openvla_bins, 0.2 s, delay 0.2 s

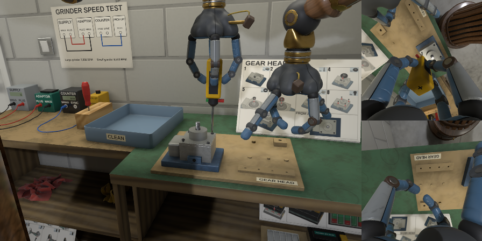R 291 27 696, 4 94 33, -43 -28 86, 19, tips 0 -19 163, 146 0 157, 0 19 163, -146 0 157. L 92 -120 731, 4 94 33, -6 33 -94, 35, tips 0 27 178, 29 3 179, 4 -28 178, -26 -3 178. Base. Camera 1251, -4 -94 -33

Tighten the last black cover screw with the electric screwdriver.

128 128 128 128 128 128 24 128 128 128 128 128 128 128 128 128 128 128 128 127 118 125 128 128 128 27 128 128 128 128 127 128 128 128 128 128 128 128 128 128 128
